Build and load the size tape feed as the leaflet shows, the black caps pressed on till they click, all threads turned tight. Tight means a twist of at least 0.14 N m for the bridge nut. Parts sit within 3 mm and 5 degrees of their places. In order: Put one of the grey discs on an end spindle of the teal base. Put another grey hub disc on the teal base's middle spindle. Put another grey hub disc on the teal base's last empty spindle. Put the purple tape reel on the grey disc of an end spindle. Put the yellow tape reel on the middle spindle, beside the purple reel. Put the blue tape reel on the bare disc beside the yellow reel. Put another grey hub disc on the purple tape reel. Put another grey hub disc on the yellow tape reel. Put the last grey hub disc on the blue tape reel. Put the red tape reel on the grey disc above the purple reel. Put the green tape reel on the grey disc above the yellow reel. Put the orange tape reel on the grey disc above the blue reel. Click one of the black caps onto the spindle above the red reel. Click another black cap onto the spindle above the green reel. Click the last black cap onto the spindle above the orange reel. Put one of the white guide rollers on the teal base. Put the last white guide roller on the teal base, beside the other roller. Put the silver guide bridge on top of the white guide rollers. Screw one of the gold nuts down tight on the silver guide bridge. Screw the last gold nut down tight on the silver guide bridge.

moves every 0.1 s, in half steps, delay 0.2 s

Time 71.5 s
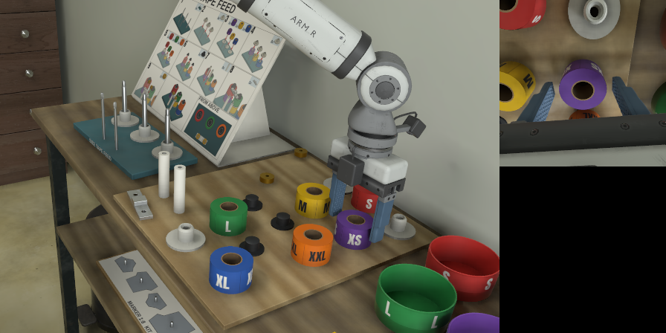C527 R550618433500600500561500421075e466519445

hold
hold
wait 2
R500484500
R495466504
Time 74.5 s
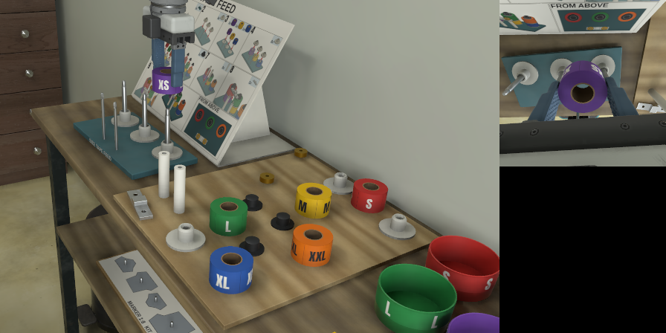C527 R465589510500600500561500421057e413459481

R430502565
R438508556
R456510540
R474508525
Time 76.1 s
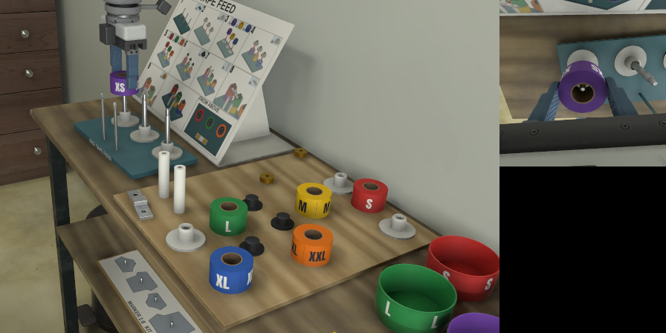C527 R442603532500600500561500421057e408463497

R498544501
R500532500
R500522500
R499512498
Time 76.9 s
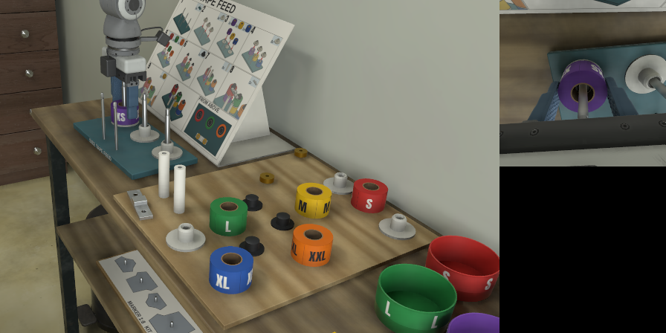C527 R442617532500600500561500421057e417473506

hold
hold
hold
hold
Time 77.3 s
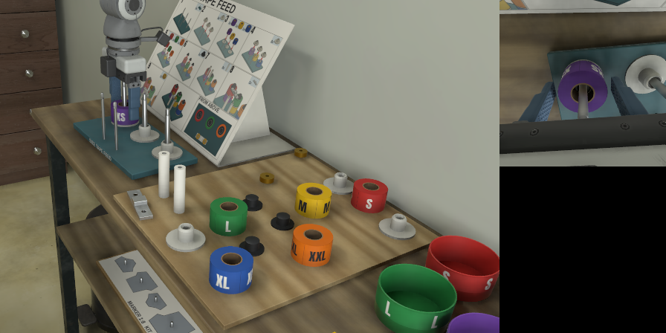C527 R442617532500600500561500421072e417473506

R500484500
R500464500
R501434498
R507412494
R523406480
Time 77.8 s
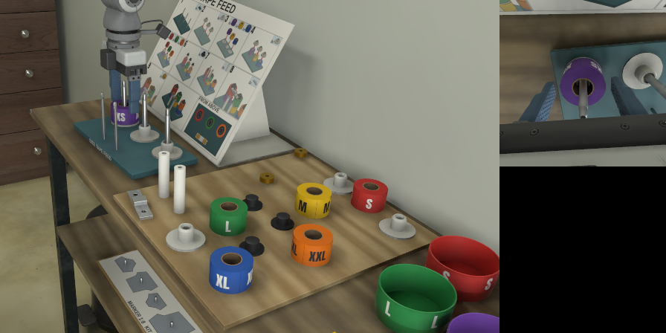C527 R442612532500600500561500421072e415470504

R543416464500500500503
R564442449
R576468440
R583486435
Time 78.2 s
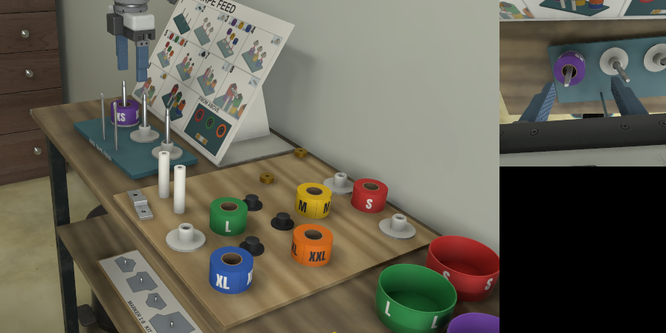C527 R448593527500600501561501421072e407460492

R584496433
R584502431
R584502431
R584500431
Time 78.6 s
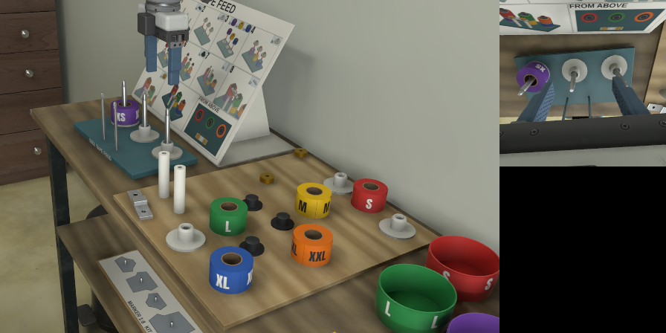C527 R466590512500600501561501421075e414459483

R586500430
R584502431
R584500433
R584500433
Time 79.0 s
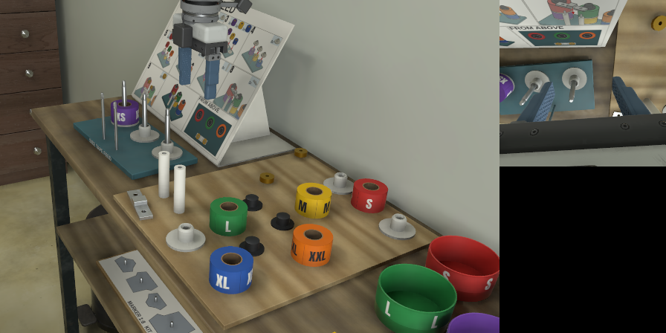C527 R485590496500600501561501421075e423463476

R584502431
R586504430
R584506433
R582516433
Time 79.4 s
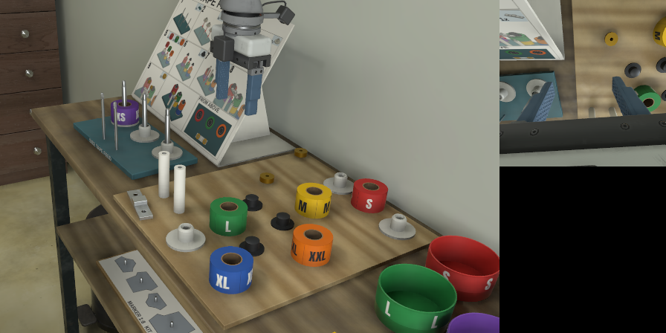C527 R503590481500600500561500421075e433469469

R580528434
R577542437
R573552443
R562558450
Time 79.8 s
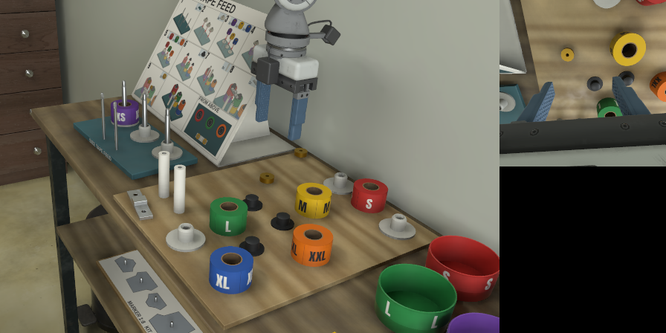C527 R521595466500600500561500421075e445479462

R552556457
R537540470
R522524483
R510510493
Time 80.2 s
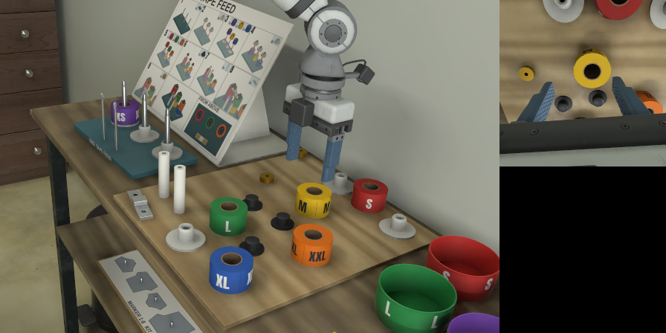C527 R532605456500600500561500421075e456494457

R503502497
hold
hold
R498516501
R499534502
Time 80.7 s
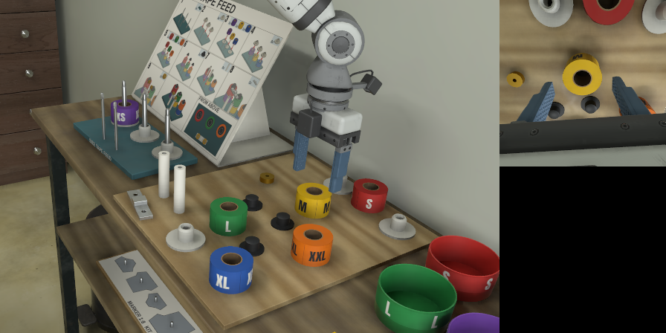C527 R536608454500600500561500421075e458498455

R501546502
R502544499500500500474
R499530498
R500510500
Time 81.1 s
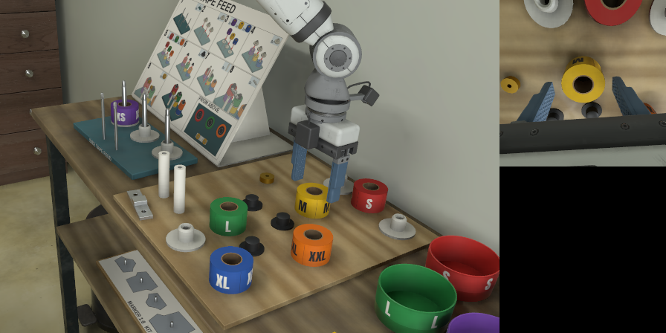C527 R535613454500600500561500421075e460502456

hold
R498500501
hold
hold
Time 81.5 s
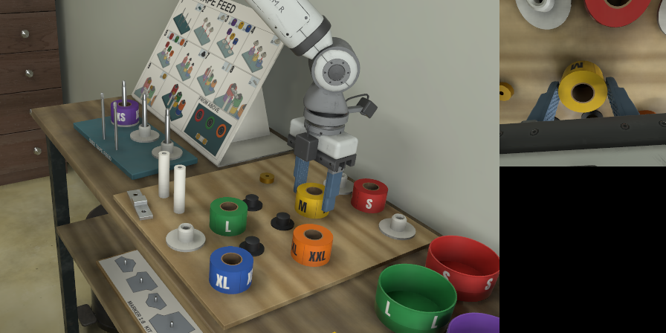C527 R536619454500600500561500421059e461504456

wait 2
R498486501
R493470504
R469458522
R442456543
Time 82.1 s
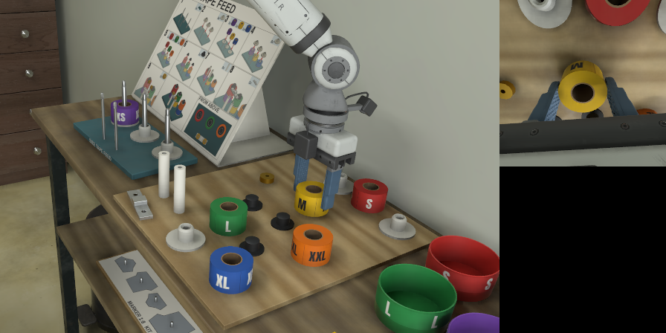C527 R535617454500600500561500421057e461504456

R425458556
R420464560
R417468558
R417468558
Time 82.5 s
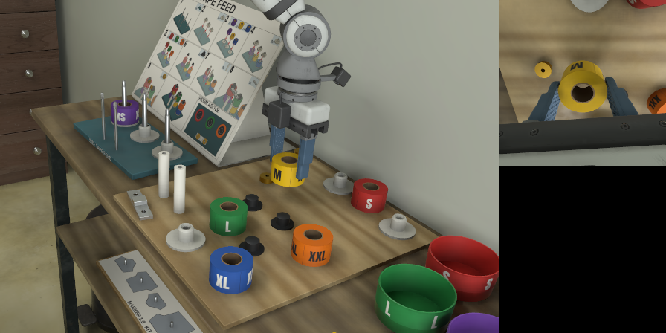C527 R525609462501600500561500421057e454491460

R418468560
R418468560
R418468560
R418468560
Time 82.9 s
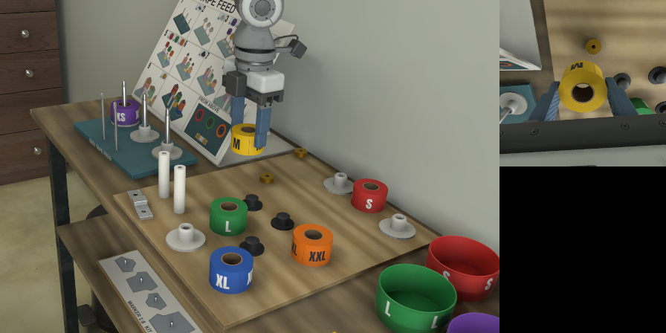C527 R507602476501600500561500421057e442477467

R418468560
R417468558
R417468558
R418470560
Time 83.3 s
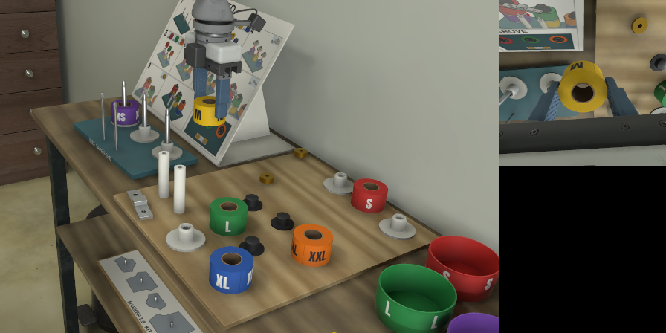C527 R487595491500600500561500421057e430467473

R418476560
R418484560
R423496557
R433504549
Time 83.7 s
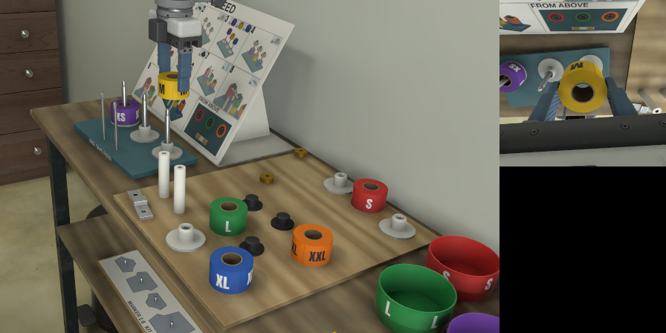C527 R469589504500600500561500421057e417460478

R452506535500500500500
R471506521
R488504508
hold
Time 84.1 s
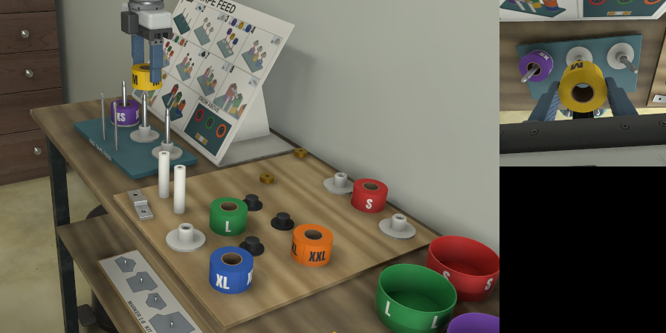C527 R456590514501600500561499421057e409457482

R500500500
hold
hold
R500510500
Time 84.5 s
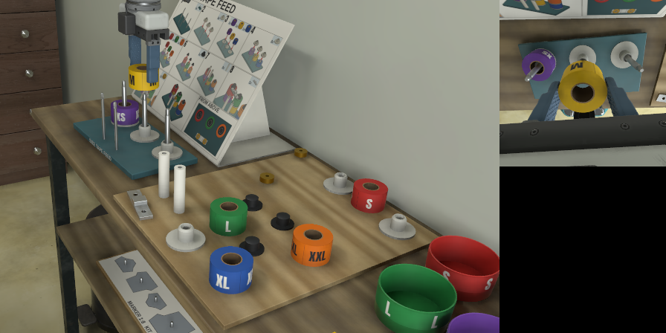C527 R455590514500600500561500421057e409457483

R502526499
R502550499
R500570500
R500574500
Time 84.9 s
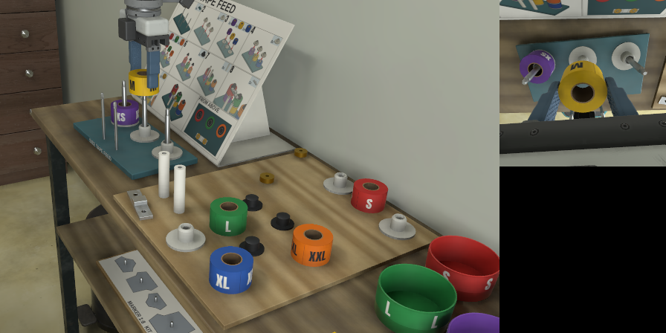C527 R455594514500600500561500421057e411459484

R500568500
R500556500
R500544500
R500532500
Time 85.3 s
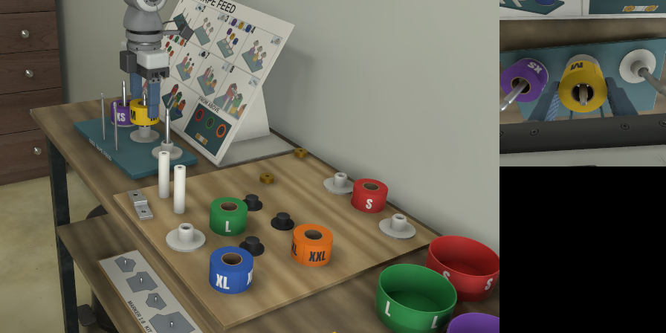C527 R455608514500600500561500421057e421467491

R500522500
R500510500
hold
hold
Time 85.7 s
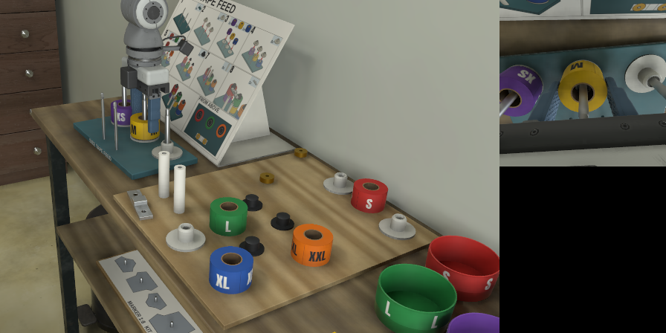C527 R455616514500600500561500421057e426472495

R499500498500500500515
hold
hold
hold
hold
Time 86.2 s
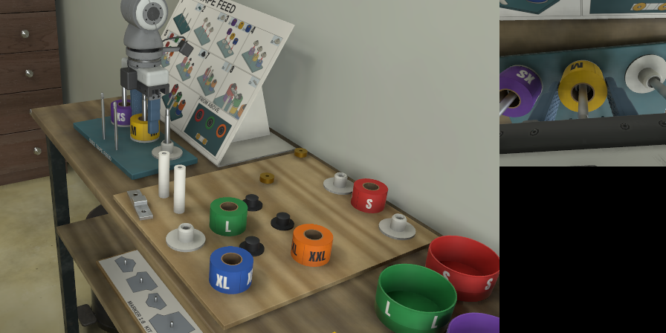C527 R455617514500600500561500421061e426472495

hold
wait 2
R500484500
R500464500
R499434498
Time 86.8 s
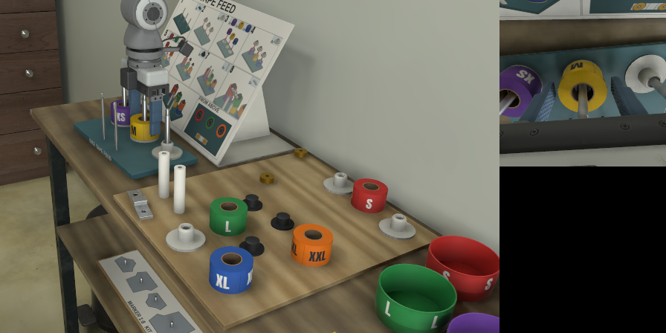C527 R455616514500600500561500421072e426472495

R504412493
R513408473
R522418449500500500503
R532442428
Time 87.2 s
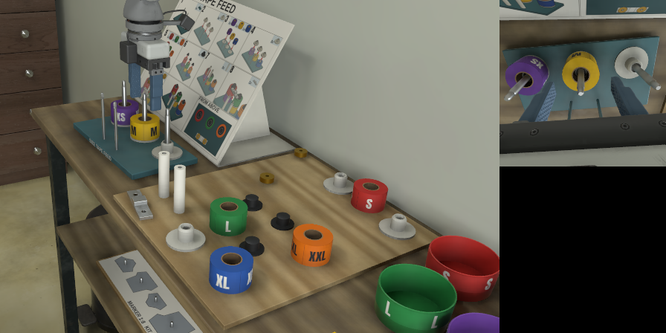C527 R456603514500600500561500421072e418464489

R539466413
R543486406
R543498401
R543500401
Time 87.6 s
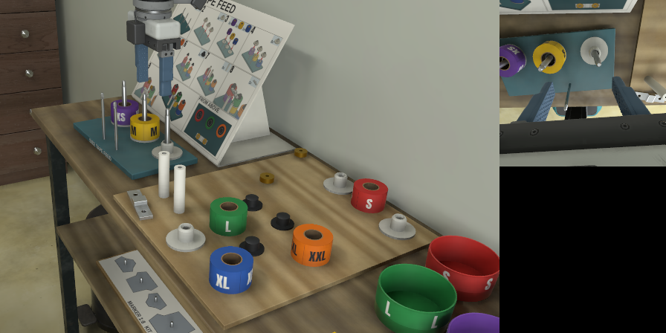C527 R463590496501600500561500421075e412457476

R543502401
R543502401
R543502401
R545502401
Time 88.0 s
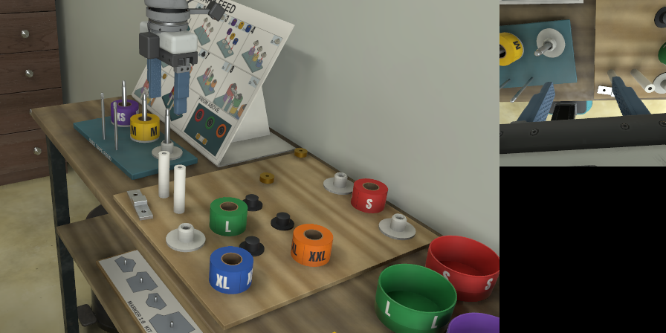C527 R472590475500600500561500421075e416457466

R545502401
R545502401
R543500401
R544504403
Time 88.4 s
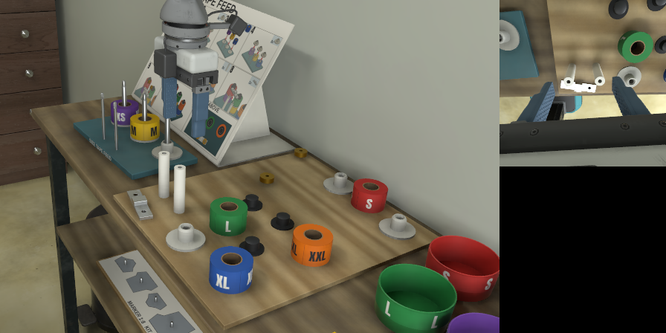C527 R482590453500600500561500421075e421460456

R544510403500500500500
R542520404
R541530406
R540544413
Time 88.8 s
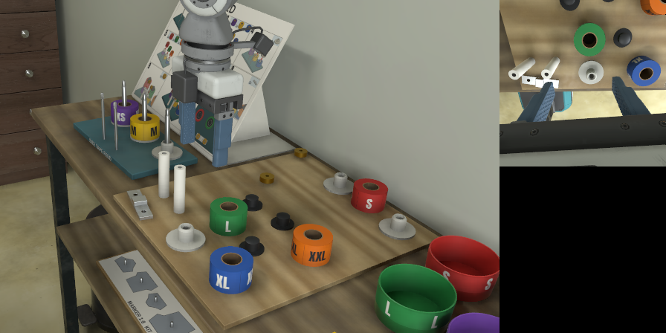C527 R490591434500600500561500421075e427464446

R538554418
R532558428
R528554439
R518538457
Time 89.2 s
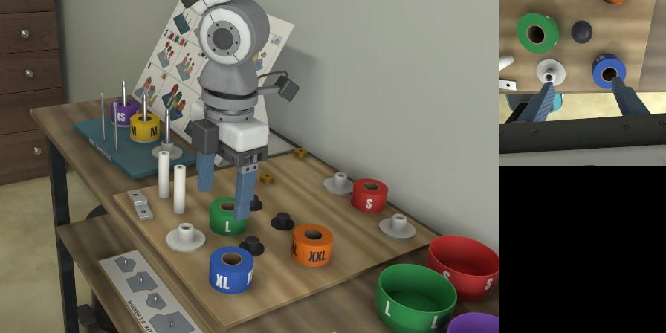C527 R499601412500600500561500421075e437474434

R511524474
R505510488
hold
hold
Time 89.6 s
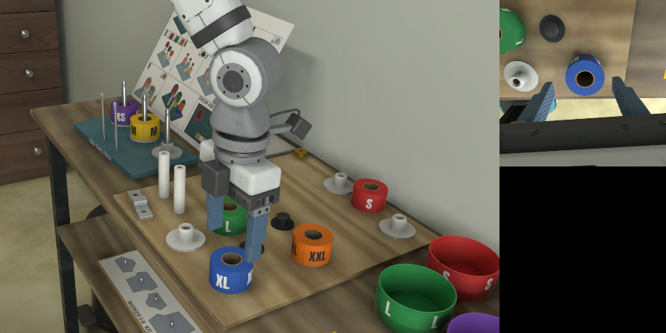C527 R503609404500600500561500421075e443483428

hold
hold
R500516500
R499534498
R499544498
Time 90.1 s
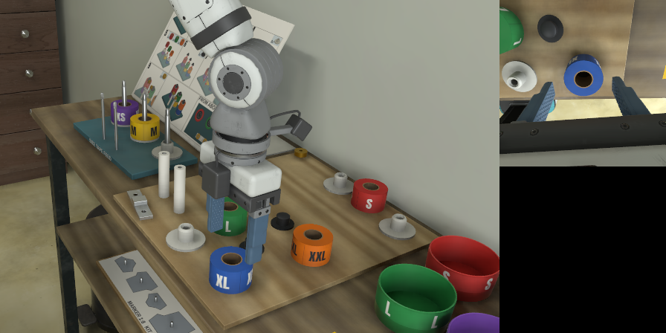C527 R503609403500600500561500421075e443483428

R499544498500500500474
R498530501
R498512501
hold
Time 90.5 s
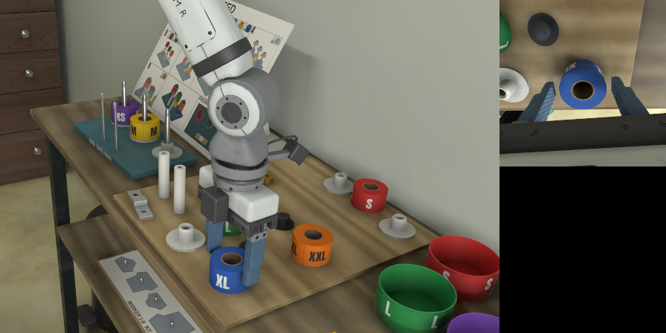C527 R503618403500600500561500421068e447488426

hold
hold
R500500500
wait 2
R500484500
R499464502
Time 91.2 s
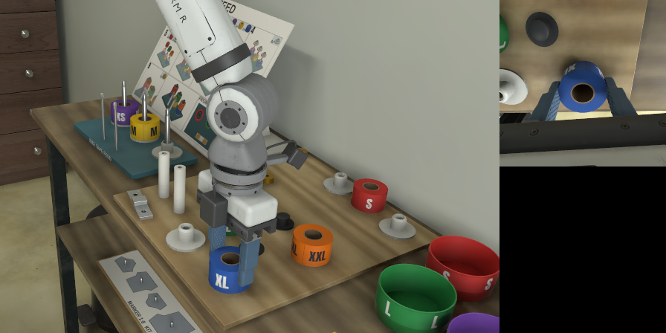C527 R503619403500600500561500421056e447489426

R493436517
R486420538
R477426563
R470444582
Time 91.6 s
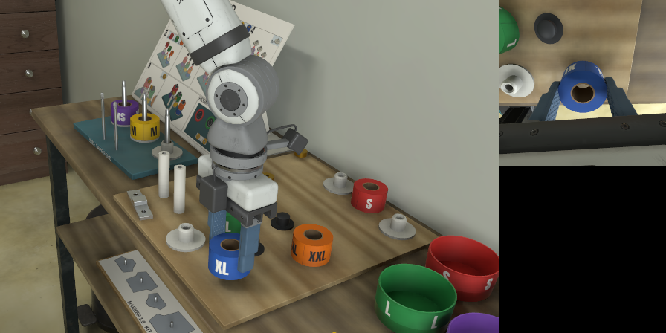C527 R502611405500600500561500421056e444484428

R465462592
R462474597
R462480601
R462480601
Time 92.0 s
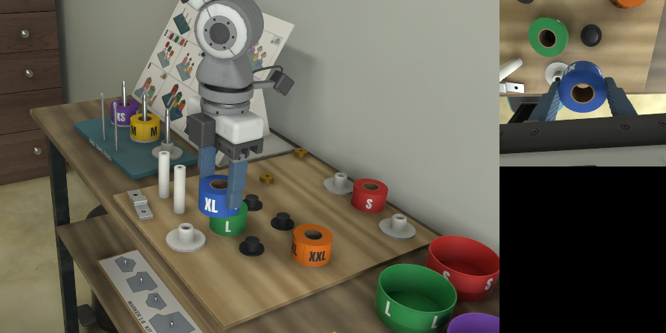C527 R496599421500600500561499421056e435472438

R463478599
R463480599
R462480601
R462480601
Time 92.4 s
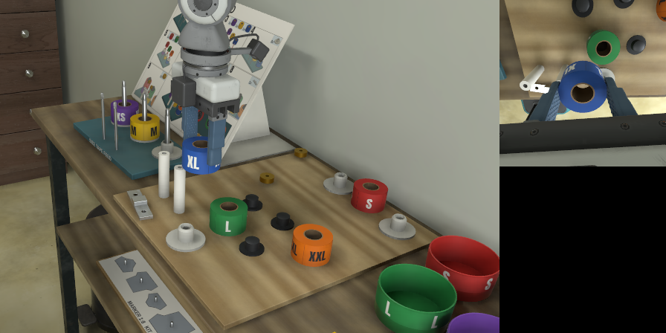C527 R488594443501600500561499421056e428465450

R463480599
R463482599500500500500
R462486601
R464492601
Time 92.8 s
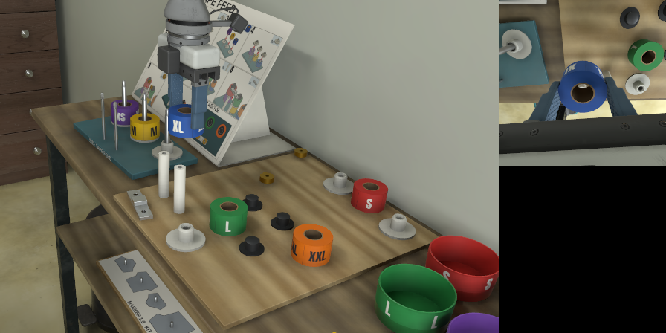C527 R481590463500600500561499421056e421460461

R466500594
R470506582
R480510558
R488508535
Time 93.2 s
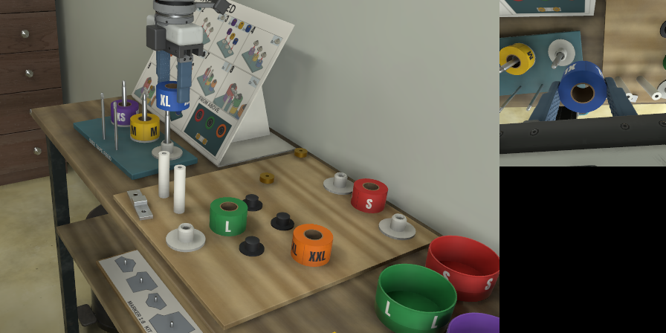C527 R473588485501600499561499421056e416458471

R494504514
hold
R500500500
hold
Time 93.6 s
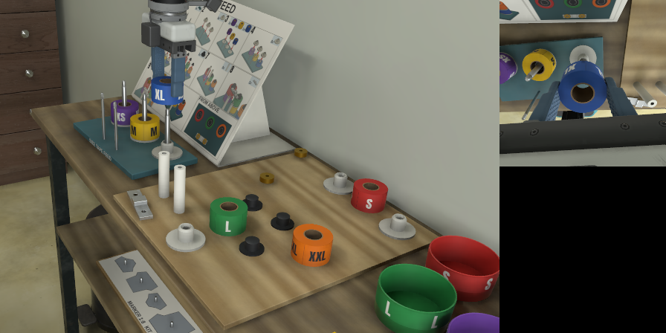C527 R469590496500600500561500421056e415458475

R502502499
R502510499
R501526498
R501550498
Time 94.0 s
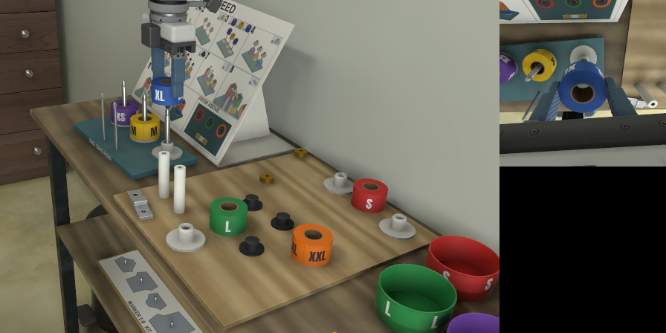C527 R469591496500600500561500421056e416459475

R502570499
R501574502
R498568501
R498556501
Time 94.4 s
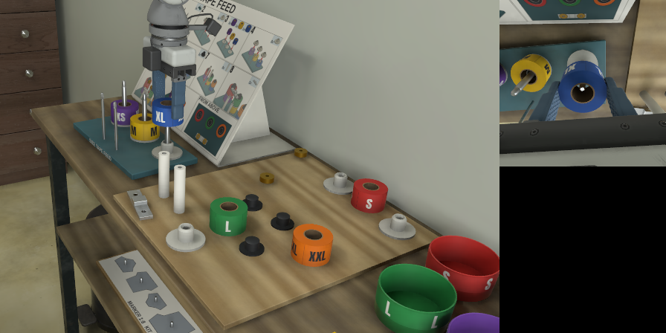C527 R469603496500600500561500421056e423464478

R500544500
R500532500
R500522500
R500510500
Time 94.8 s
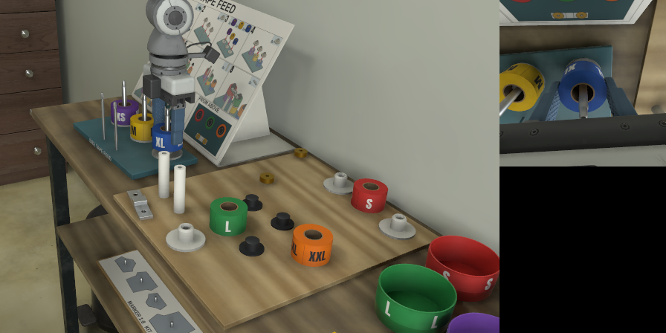C527 R469614496500600500561500421056e432471482

R500502500
hold
hold
R500500500500500500516
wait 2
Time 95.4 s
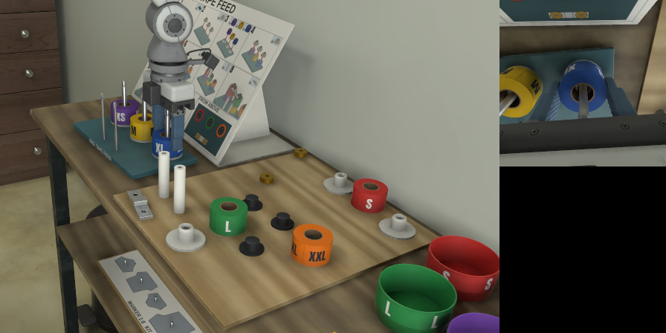C527 R469617496500600500561500421056e434473483

hold
hold
hold
hold
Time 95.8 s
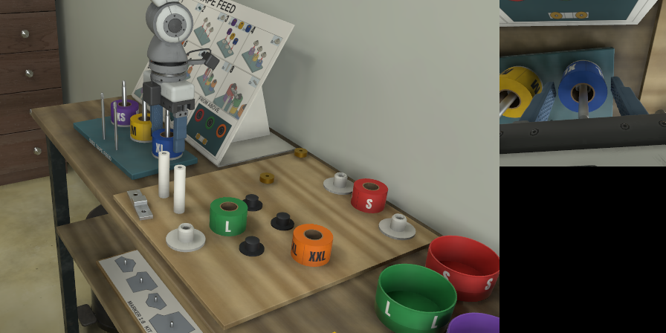C527 R469617496500600500561500421072e434473483

hold
R500484500
R499466498
R499438498500496500500
R500418494500492500500
R505410475500488500500
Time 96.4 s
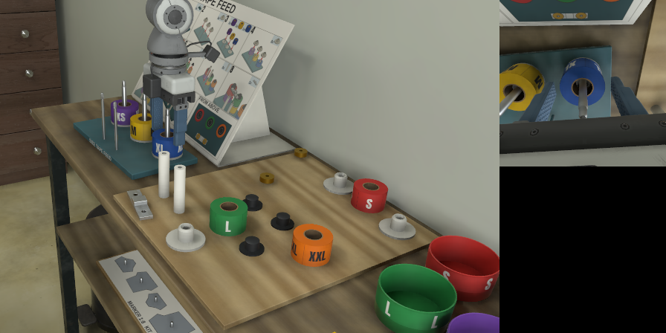C527 R469613496500600500561500421072e432471482

R511416455500488500470
R518438430501488502500
R522462414501488502500
R524482405498486501500
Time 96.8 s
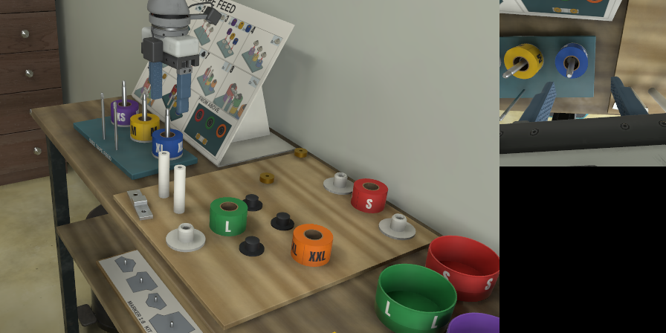C527 R471593489501600500568500427069e420460474

R522494401498486501500
R522500399500488500500
R524502399500488500500
R526500398498486499500
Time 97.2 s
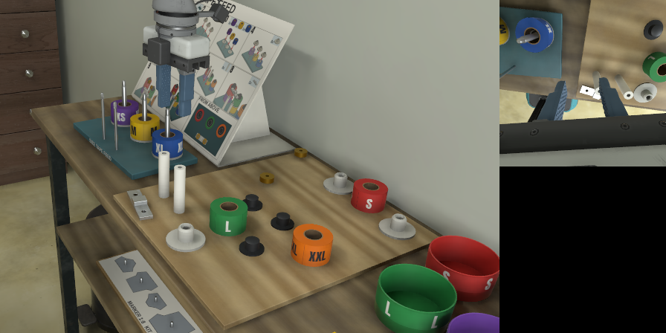C527 R475589468500600500575500434042e418458463

R524502401498486499500
R522512401500488500500
R524524405500488500500
R521546416498488501500
